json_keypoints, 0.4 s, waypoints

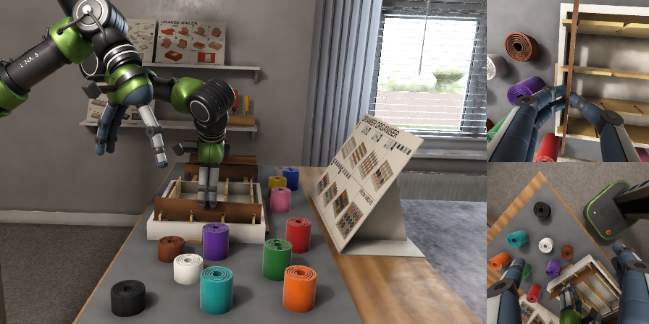R 416 -247 243, 0 0 -100, -82 58 0, 126, tips 0 -75 146, 12 74 147, -12 74 147. L 543 -79 98, -3 -8 -100, 1 100 -8, 0, tips 0 8 145, 12 -8 146, -12 -8 146. Base. Camera 607 -985 415, 1 97 -24, 100 0 4
{"right": {"points": [416.2, -247.2, 362.8, 476.0, -289.2, 242.9, 356.5, -205.2, 242.8], "thumb": [0.0, -74.9, 145.6], "index": [11.5, 73.7, 146.7], "middle": [-11.5, 73.7, 146.7]}, "left": {"points": [546.4, -68.6, 217.2, 542.8, -68.6, 96.9, 542.6, -88.6, 98.5], "thumb": [0.0, 8.2, 144.7], "index": [11.5, -8.1, 146.0], "middle": [-11.5, -7.7, 146.4]}, "base": [0.0, 0.0, 0.000]}

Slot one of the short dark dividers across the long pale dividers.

{"right": {"points": [416.2, -247.1, 362.8, 476.0, -289.2, 242.9, 356.5, -205.2, 242.8], "index": [11.5, 73.6, 146.8], "middle": [-11.5, 73.6, 146.8]}, "left": {"points": [541.8, -68.1, 201.4, 541.1, -68.4, 81.0, 540.8, -88.3, 82.7], "thumb": [0.0, -11.3, 134.2], "index": [11.5, 8.2, 138.5], "middle": [-11.5, 9.7, 138.1]}, "base": [0.1, 0.0, 0.000]}
